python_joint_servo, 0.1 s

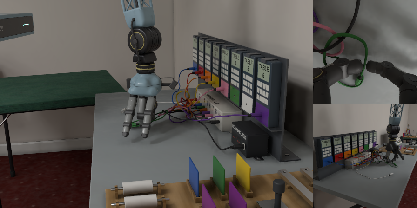R joints -1 55 -7 115 29 12 73, 619 -41 21, 0 1 -100, -23 -97 -1, 5, tips 0 -16 158, 30 124 157, 0 12 160, -30 125 157. Torso joints 629. Base. Camera 704 -1193 411, -5 96 -27, 100 4 -3
arm.servo_j([-0.023, 0.959, -0.116, 1.999, 0.499, 0.217, 1.266])
arm.gripper.move(0.005)
arm.move_thumb(0.000, -0.016, 0.158)
arm.move_index(0.030, 0.124, 0.157)
arm.move_middle(0.000, 0.012, 0.160)
arm.move_ring(-0.030, 0.125, 0.157)
torso.move(0.629)
base.move(0.000, 0.000, 0.000)

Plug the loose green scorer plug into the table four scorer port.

arm.servo_j([-0.024, 0.954, -0.118, 2.001, 0.498, 0.220, 1.267])
arm.gripper.move(0.000)
arm.move_thumb(0.000, -0.013, 0.158)
arm.move_middle(0.000, 0.007, 0.160)
arm.move_ring(-0.030, 0.124, 0.157)
